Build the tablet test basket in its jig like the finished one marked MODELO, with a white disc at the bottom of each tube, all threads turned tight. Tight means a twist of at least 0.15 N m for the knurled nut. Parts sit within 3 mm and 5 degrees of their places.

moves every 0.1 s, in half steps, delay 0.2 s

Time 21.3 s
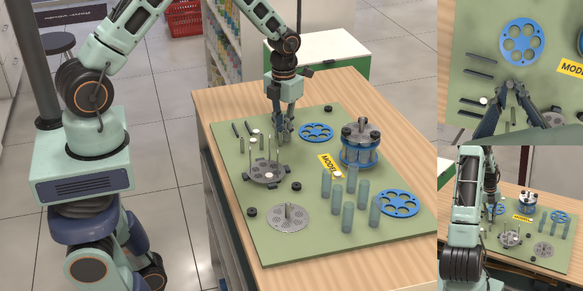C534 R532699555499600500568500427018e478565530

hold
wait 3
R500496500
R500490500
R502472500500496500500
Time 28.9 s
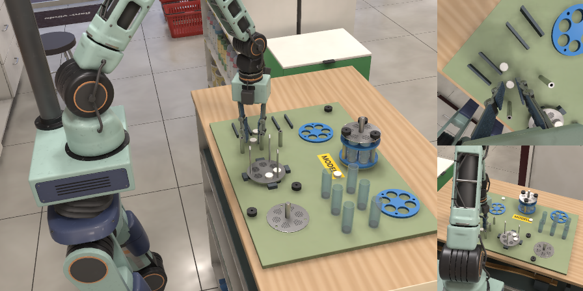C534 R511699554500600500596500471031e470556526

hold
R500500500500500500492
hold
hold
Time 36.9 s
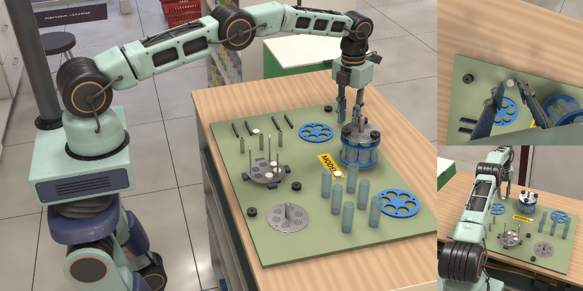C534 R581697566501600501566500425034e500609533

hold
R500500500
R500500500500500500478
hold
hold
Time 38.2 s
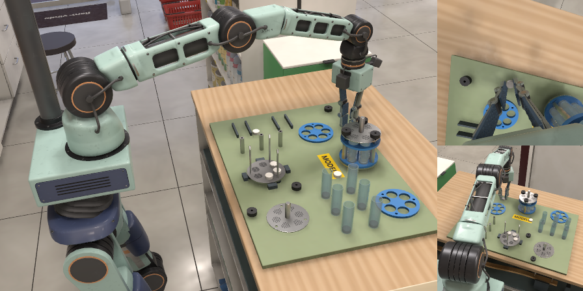C534 R581699565501600501566500425018e500610533

R500496500
R498490498
R487478492500504500500
R471468482500510500500
R449460467500514500500
R429456455500518500500
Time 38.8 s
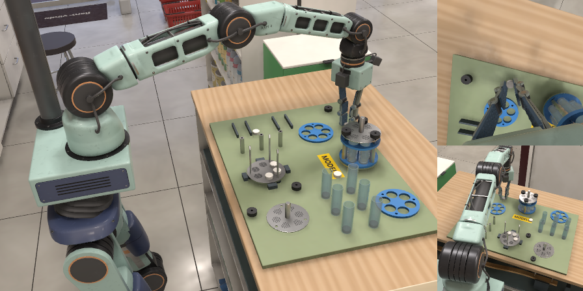C534 R580698565501600501566500425018e500606532

R420458449500520502500
R418464447499520504500
R416468445499520504500e441414486
R416468447498520502500e439422486
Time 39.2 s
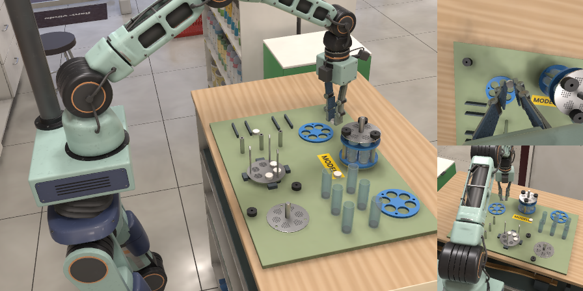C534 R566688556503600501555500416018e490579529

R416468447498520502500
R416470445499520504500
R416472445499520504500
R418472447498520502500
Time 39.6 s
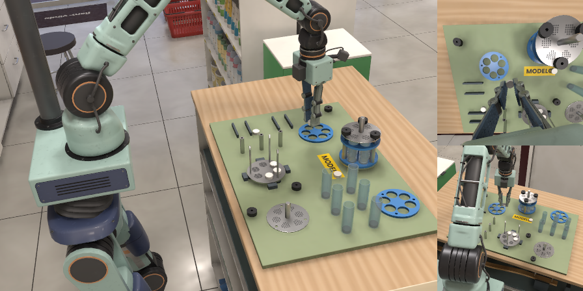C534 R548680544502600501541500409018e477561524

R416474447498522502500
R418476447500520502500
R425480452500518502500
R435486457499514504500
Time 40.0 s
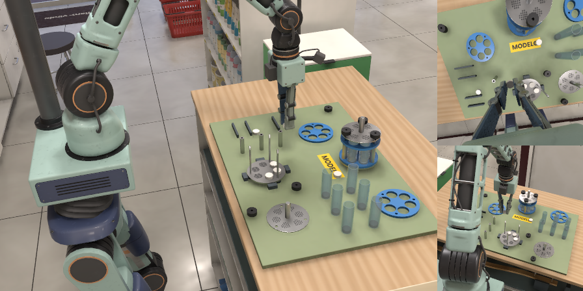C534 R530674532502600500526500404018e462548518

R458502472499508504500
R480520485
R493546495
R498568498
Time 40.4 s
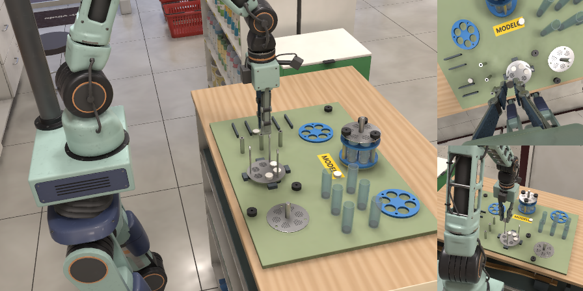C534 R517671524502600501517500401018e452542513

R500574500
R500566502
R500544500
R500526500
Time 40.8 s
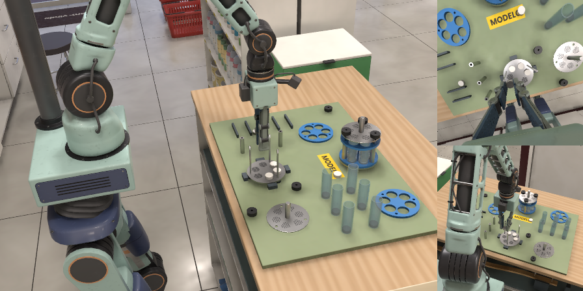C534 R515684523500600500516500401018e460546515

R500512500
hold
hold
hold
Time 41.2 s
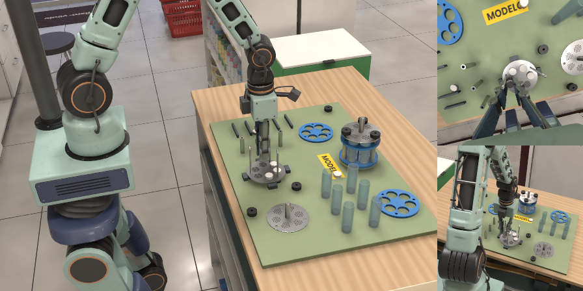C534 R515691523500600500516500401018e465549516

hold
R500512500500500498500
R500522500
R500522500
R500516500
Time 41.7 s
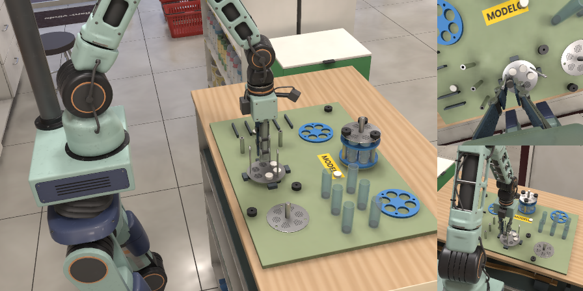C534 R516692523501600500516500401018e465550517

R500510500
R500504500500500500510
hold
hold
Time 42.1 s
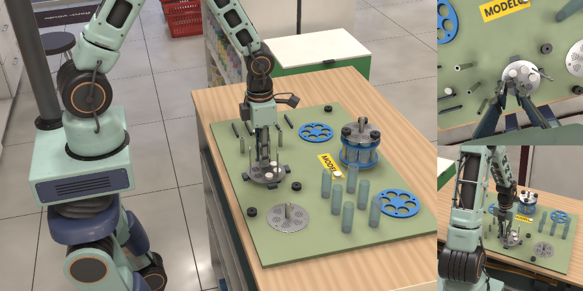C534 R515696523501600500516500401018e468552517

hold
hold
hold
R500484500
R498468502
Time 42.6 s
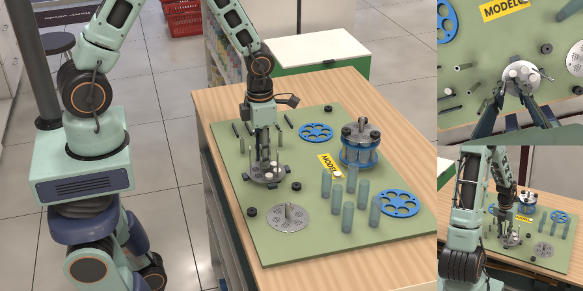C534 R515696523501600500516500401028e468552517

R482460517
R469464537500500500503
R473468564
R486472585498500502500
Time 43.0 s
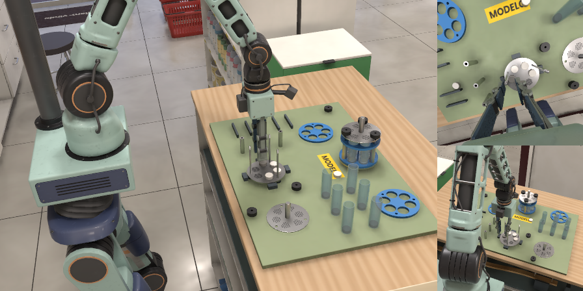C534 R513690525501600500516500401028e463548517

R500480597
R506490600500500502500
R512502597
R516514597502500502503
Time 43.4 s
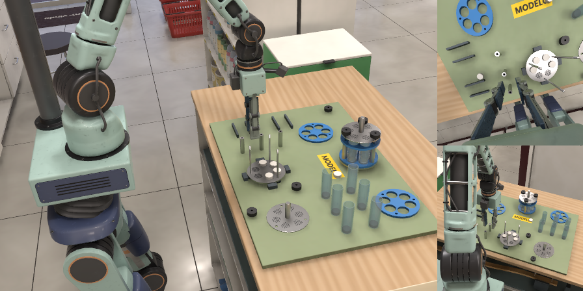C534 R511684544501600499516499401031e457547523

R514530583
R510540559
R506538531
R504528512
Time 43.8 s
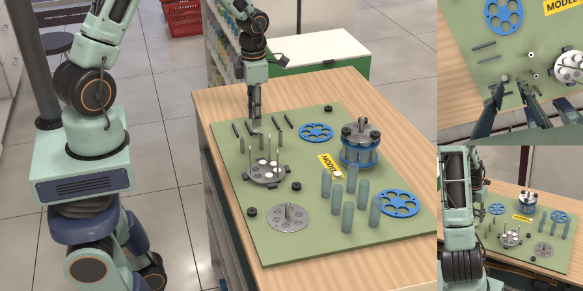C534 R513689563499600499516499401034e460553534

R500514502
R500504500
hold
R500500500
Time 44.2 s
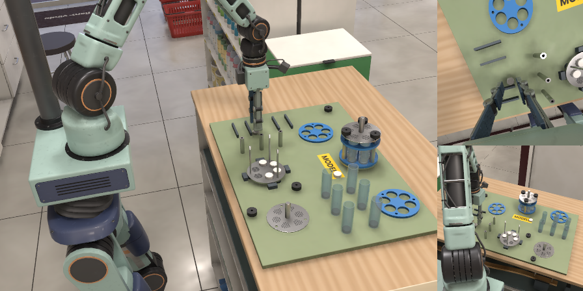C534 R514694566500600500516500401034e464557538

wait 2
R500504500
R500508500
R500510500
R500512500
R500512498
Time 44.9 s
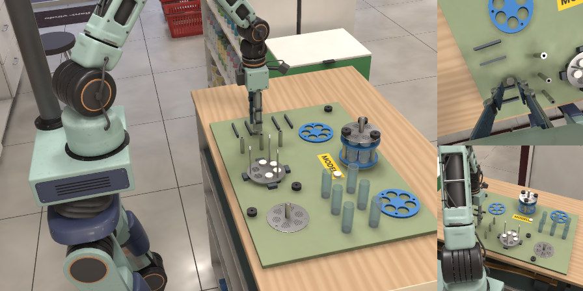C534 R514695566500600500516500401034e464557538

R500512498
R500510500
R500510500
R500510500
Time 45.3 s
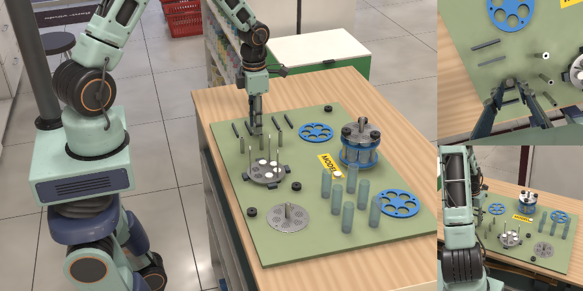C534 R514697565500600500516500401034e465559539

R500508500
hold
hold
R500500500500500500478
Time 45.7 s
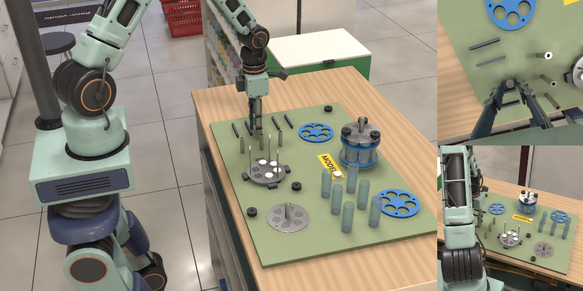C534 R514699565500600500516500401034e466560539

hold
hold
hold
hold
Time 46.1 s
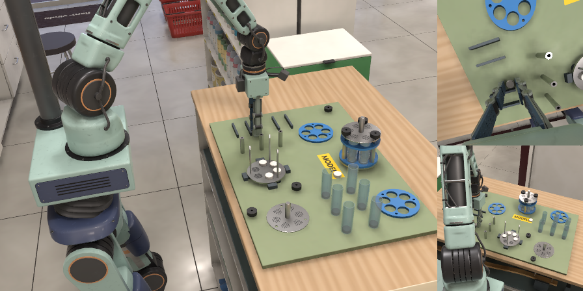C534 R514699566500600500516500401028e466560539

hold
R500500500500500500492
hold
hold
hold
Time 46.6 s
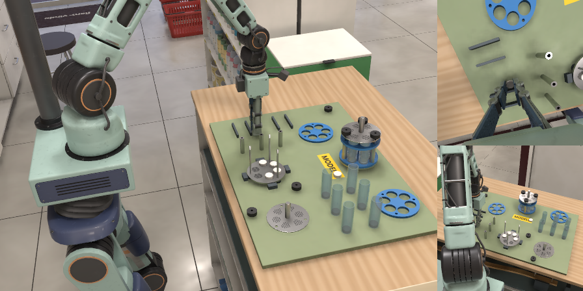C534 R514699566500600500516500401018e466560539

hold
R500496500
R500488498
R500472486
R500456472
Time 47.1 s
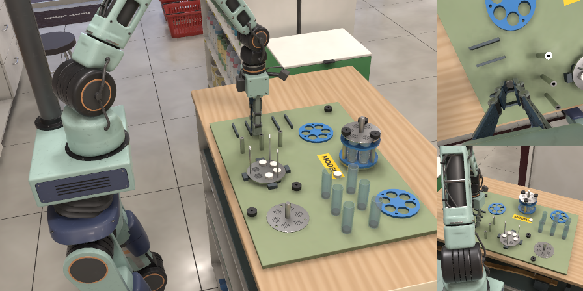C534 R514699566500600500516500401018e466560539

R499444448
R496440428500502502500
R496442416500514502500
R495450410498526502500
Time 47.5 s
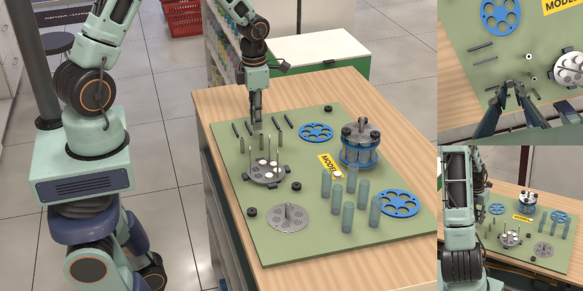C534 R514688557500600500516500401018e462554533

R495454410498532500500
R495458408498534500500
R495460406498536502500
R497466406498536502500
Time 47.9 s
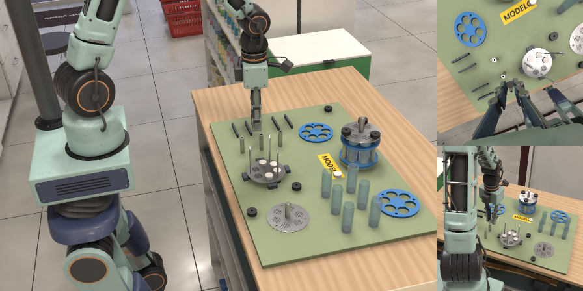C534 R513677538500600501496501400018e455545521

R497474408498534500500
R496484418498528500500
R496502442498518500500e499498494
R500522470498508500500
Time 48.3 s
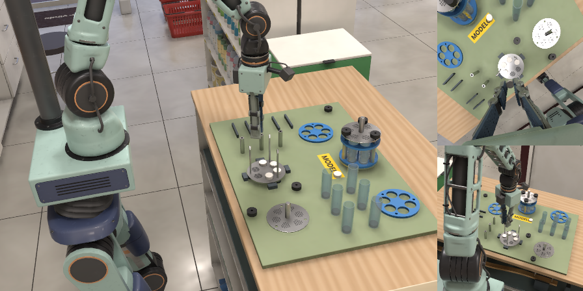C534 R512670517499600501471500404018e448541512

R501550490
R499570496
R500574500
R500570500
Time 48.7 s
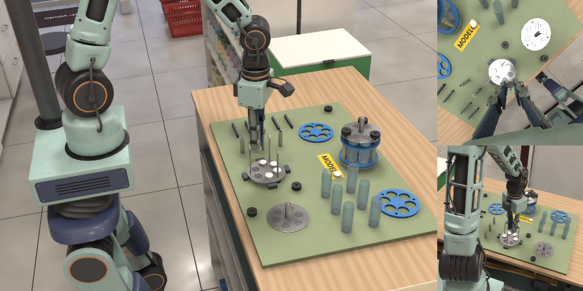C534 R511676511499600500465499406018e452542513

R500548500
R500528500
hold
R500502500
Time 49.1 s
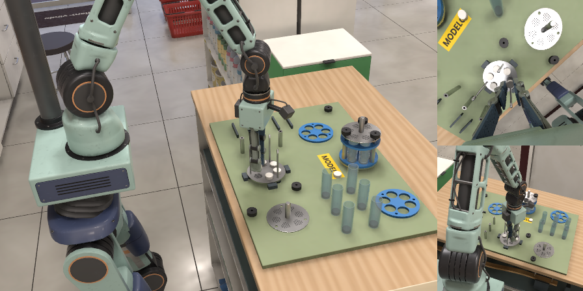C534 R512690511499600500465499406018e462547515

R500500500
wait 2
R500512500
R500522498502500500500
R500524498
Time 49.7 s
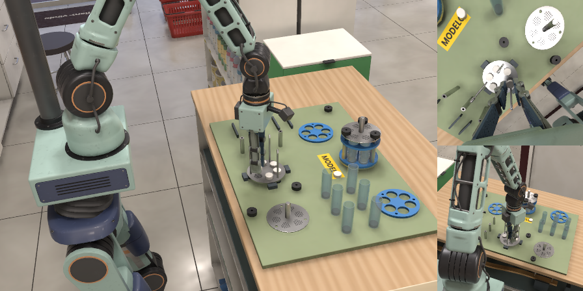C534 R511691511499600500465499406018e463548515

R500518500
hold
R500502500500500500510
hold
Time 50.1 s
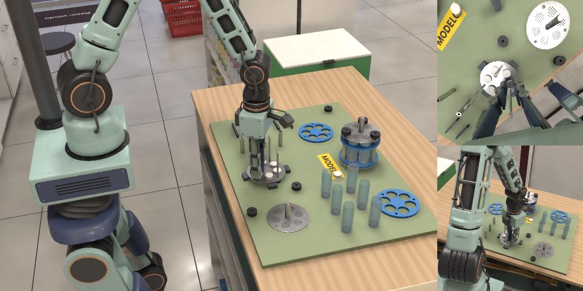C534 R511695511499600501465500406018e467550515

hold
hold
hold
hold
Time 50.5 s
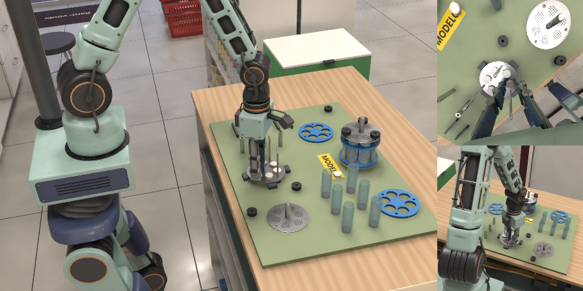C534 R511696511499600501465500406028e467550515

R500486500
R500468500
R502442500
R510422501
R526414500
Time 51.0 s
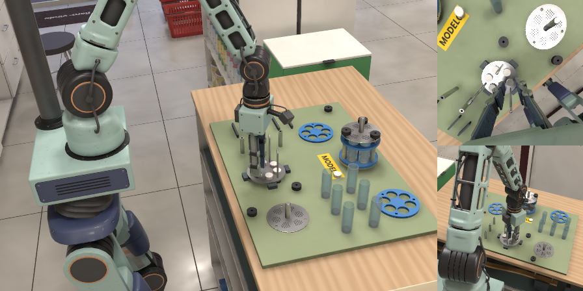C534 R511693511499600501465500406028e465549515

R540420498
R546444498498486502500
R540472498500472500500
R536490499500466500500
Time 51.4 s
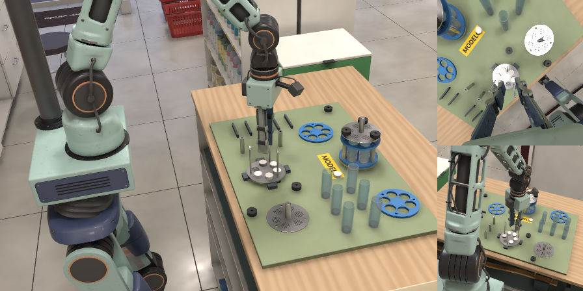C534 R518674511500600501466501406028e455543513

R536496499500464500500
R536502499500464500500
R534504499500464500500
R534506499500464498500
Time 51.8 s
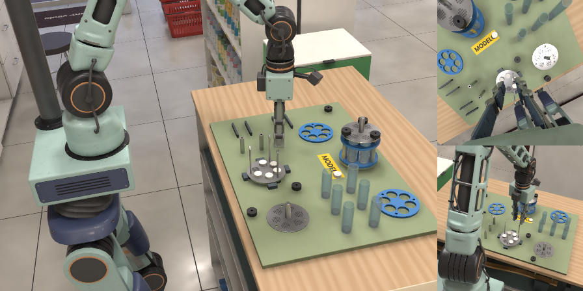C534 R526671510499600500492500400028e458545512

R532508499500464498500
R530510500500464500500
R530512500500464500503
R532514499502464498500
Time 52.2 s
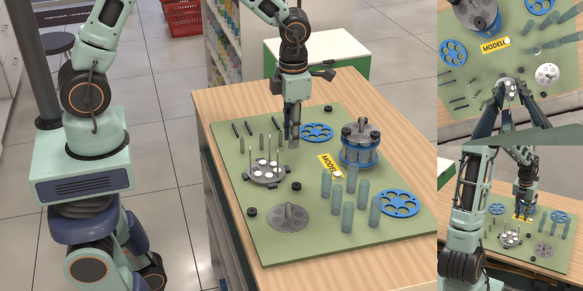C534 R532673510499600500516500401028e464548511

R532514498500464498500
R530516500500464500500
R530516500500464500500
R530516498500464498500
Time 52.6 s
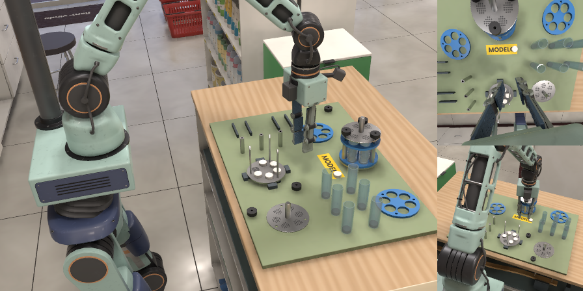C534 R540676510499600500545500411031e470552509

R528518500500464498500
R528518500500464500500
R528518500500464500503
R528520498500464500500
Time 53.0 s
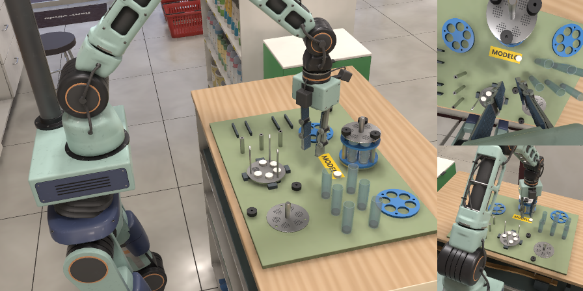C534 R546679510499600500566500424031e476556508

R526520498502464498500
R526520498502464498500
R526520498500464500500
R526524500500464500500
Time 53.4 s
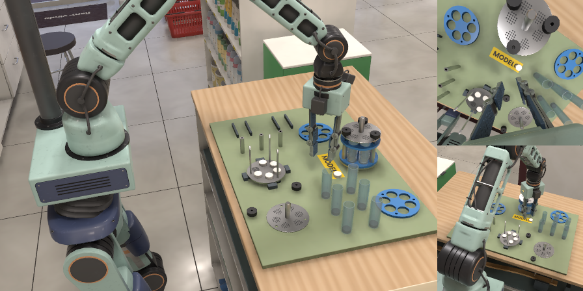C534 R553684510499600500586501448034e482561505

R526524500500464498500
R524522501500464498500e520524499
R522522499500468500500
R520522499500478500500
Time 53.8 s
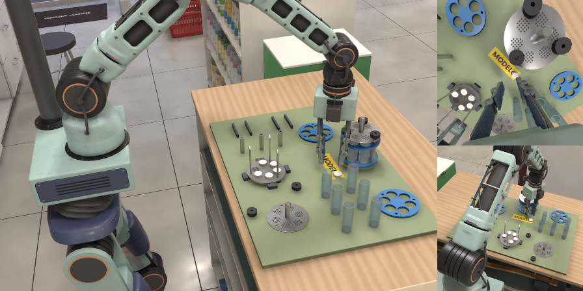C534 R558689510499600500597501474034e487567503

R516520498500488498500
R508512501
R502504502
hold
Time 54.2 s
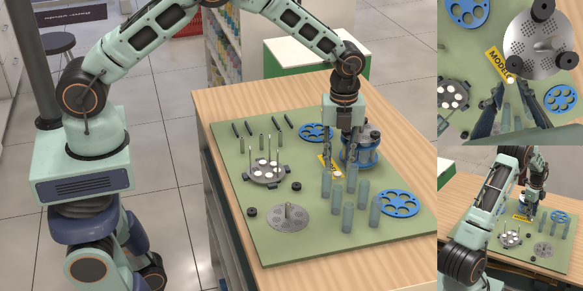C534 R562694510499600500599501488034e491572502

hold
hold
R500502500
R500508500500502500500
R500512500500504500500
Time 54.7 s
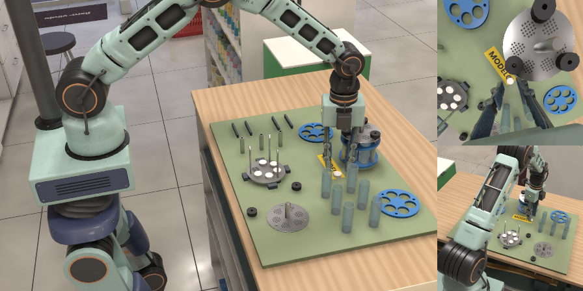C534 R562694510500600500599500488034e491572502

R500512502
R500510502500504500500
R500510500
R500512500
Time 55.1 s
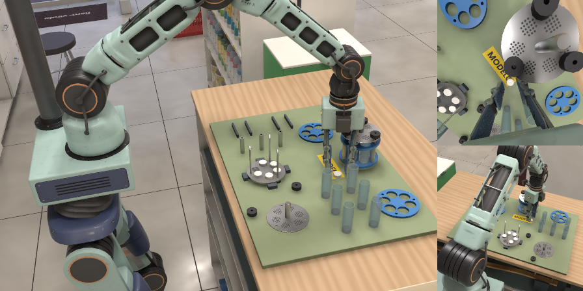C534 R562696510500600500599500486034e492573503

R500512500
R500510500
R500508500
hold
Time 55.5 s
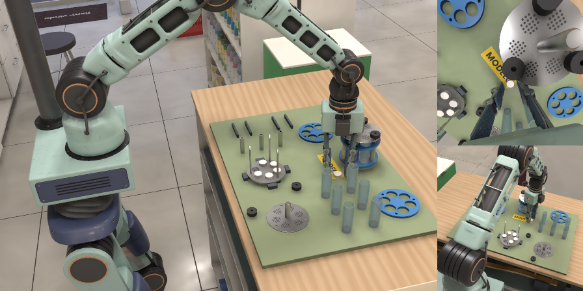C534 R562699510500600500599500485034e493574503

hold
R500500500500500500478
hold
hold
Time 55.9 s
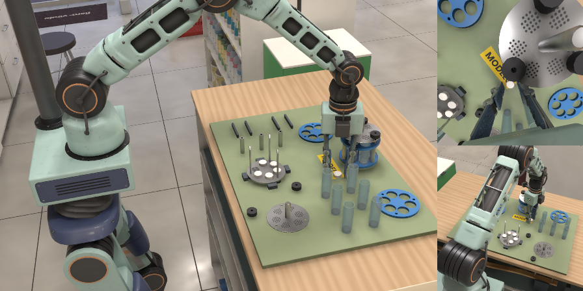C534 R562699510500600500599500485034e493575503

hold
hold
hold
R500500500500500500492
